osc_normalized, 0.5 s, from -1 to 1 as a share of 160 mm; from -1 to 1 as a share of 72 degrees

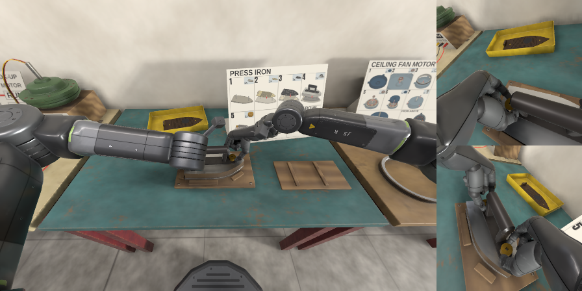R 492 -54 72, -23 20 -95, 66 75 0, 8, tips 16 32 123, 16 66 125, 6 43 71, -10 40 62, -21 39 57. L 482 81 73, 21 -20 -96, -70 -72 0, 9, tips 15 -31 124, 15 -67 125, 6 -43 73, -9 -41 65, -21 -39 59. Base. Head 0 37. Camera 167 -2 479, 68 0 -73, 0 -100 0

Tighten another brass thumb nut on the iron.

[-0.011, 0.008, -0.005, -0.006, 0.004, -0.537, 1.00, -0.003, 0.008, -0.005, -0.003, -0.009, -0.005, 0.001, 0.001, -0.025, 0.000, -0.001, -0.015, 0.002, 0.007, -0.024, 0.000, 0.009, -0.001, -0.004, 0.000, -0.732, 1.00, 0.001, -0.033, -0.009, 0.006, 0.033, -0.006, 0.001, 0.000, -0.030, -0.002, -0.002, -0.028, -0.001, -0.001, -0.022, 0.000, 0.000, 0.000, 0.000, 0.000]
